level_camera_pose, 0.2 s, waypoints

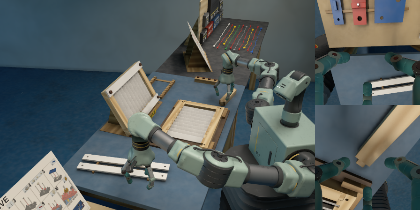R 406 995 1853, 0 100 -1, 92 0 -39, 67, tips 0 -42 146, 36 21 146, -36 21 146. L -59 856 953, 0 100 0, -99 0 -12, 68, tips 0 42 147, 37 -21 146, -36 -21 146. Base. Camera 1886, 0 50 87, 100 0 0
R602749713500600499592500461067t500500500i500500500m500500500 L485714488500600500401500488068t500500500i500500500m500500500 B500500500

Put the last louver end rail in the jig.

R610749727500600500587500451068 Lt500499500
